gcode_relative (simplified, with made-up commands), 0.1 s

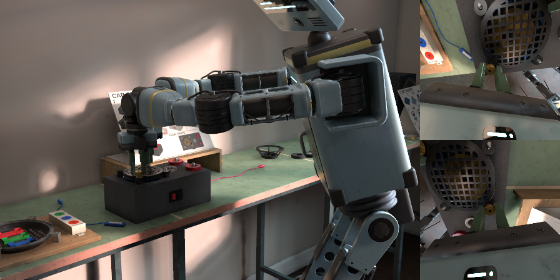R 616 -63 153, 0 2 -100, 85 -53 -1, 22. L 613 84 154, 1 0 -100, -91 -42 -1, 22. Base. Camera 304 1543 576, 6 -97 -22, -100 -6 0

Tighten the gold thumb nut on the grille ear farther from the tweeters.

T1 G91 G1 X0.2 Y-0.1 Z0.5 A0.0 B0.0 C2.1 S0.0
T2 G91 G1 X-0.5 Y0.3 Z0.0 A0.2 B0.0 C2.1 S0.0
